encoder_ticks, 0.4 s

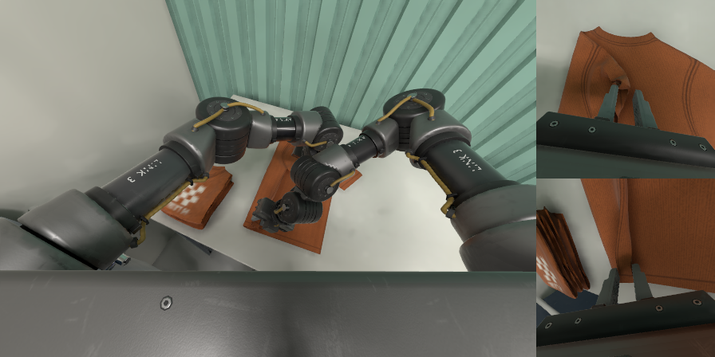R joints 79 10 -115 127 -44 -44 28, 335 29 33, 17 49 -85, -28 -81 -52, 22. L joints 78 -22 -104 56 -69 -37 -36, 579 -136 39, 55 1 -83, -32 -92 -22, 25. Torso joints 740. Base. Head 0 58. Camera 119 0 621, 53 0 -85, 0 -100 0
2947,2161,739,3498,1545,1543,2364,22,2936,1794,863,2687,1260,1628,1642,25,740,0,0,2048,2050,2707

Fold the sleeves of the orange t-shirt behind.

2984,2154,724,3531,1492,1568,2446,22,2932,1810,876,2735,1304,1610,1659,25,740,0,0,2048,2050,2707
